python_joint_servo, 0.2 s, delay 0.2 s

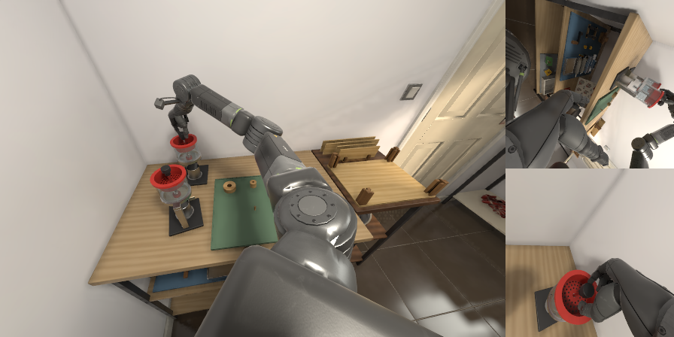R joints 77 55 -51 60 63 -73 9, 596 -517 1122, -1 -1 -100, 98 -18 -1, 23, tips 16 20 124, 15 73 125, 6 43 73, -10 41 64, -21 39 58. L joints -18 29 -13 115 100 -59 78, 257 46 951, -4 -91 41, -30 41 86, 96, tips 15 12 123, 21 -106 124, 4 -106 125, -13 -107 122, -28 -104 102. Torso joints 379. Base. Head -63 41. Camera 29 -77 1481, 35 -68 -65, -89 -46 0
right.servo_j([1.336, 0.968, -0.897, 1.052, 1.098, -1.281, 0.150])
right.gripper.move(0.023)
right.move_thumb(0.016, 0.020, 0.124)
right.move_index(0.015, 0.073, 0.125)
right.move_middle(0.006, 0.043, 0.073)
right.move_ring(-0.010, 0.041, 0.064)
right.move_little(-0.021, 0.039, 0.058)
left.servo_j([-0.315, 0.500, -0.235, 2.009, 1.742, -1.030, 1.364])
left.gripper.move(0.096)
left.move_thumb(0.015, 0.012, 0.123)
left.move_index(0.021, -0.106, 0.124)
left.move_middle(0.004, -0.106, 0.125)
left.move_ring(-0.013, -0.107, 0.122)
left.move_little(-0.028, -0.104, 0.102)
torso.move(0.379)
base.move(0.000, 0.000, 0.000)
head.move(-1.097, 0.707)

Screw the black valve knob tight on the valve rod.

right.servo_j([1.419, 0.863, -0.814, 0.682, 1.389, -1.370, -0.679])
right.gripper.move(0.013)
right.move_thumb(0.015, 0.027, 0.124)
right.move_index(0.015, 0.064, 0.126)
right.move_middle(0.007, 0.043, 0.074)
right.move_ring(-0.010, 0.040, 0.066)
right.move_little(-0.021, 0.039, 0.059)
left.servo_j([-0.316, 0.501, -0.234, 2.009, 1.743, -1.031, 1.363])
